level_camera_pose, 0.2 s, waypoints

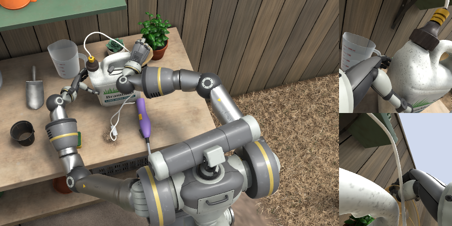R -35 1261 1028, 20 47 86, 28 -87 41, 0, tips 14 36 103, 21 44 106, 5 44 105, -9 36 47, -18 35 43. L -221 1407 940, 90 34 27, 29 2 -96, 81, tips 14 21 97, 19 -106 93, 4 -103 99, -11 -100 96, -23 -92 83. Camera 1556, 5 87 49, 100 -6 0
R491815507520547586528413541000t500500500i500500500m500500500r500500500l500500500 L445852485590534527529502404081t500500500i500500500m500500500r500500500l500500500

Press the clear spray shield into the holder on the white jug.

R491814506520546586528413540000t507541467i491474484m498477483 L445852485590534527529501404081t500491504i500504502m499507502r500502501l500499498
